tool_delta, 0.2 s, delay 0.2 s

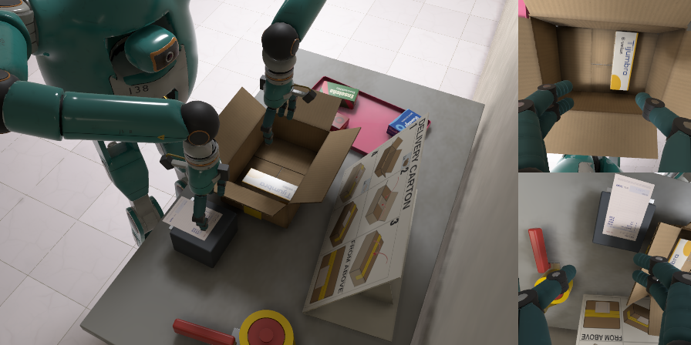R -100 781 552, 0 100 1, 21 -1 98, 69, tips 0 -44 145, 12 42 147, -12 42 147. L 41 796 793, 0 100 1, -44 1 -90, 76, tips 0 47 145, 12 -46 146, -12 -46 146. Base. Camera 993, 0 77 63, 100 0 0

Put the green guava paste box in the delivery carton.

R500500500500500500501t500500500i500500500m500500500 L508403496500500496501t500500500 B500500500
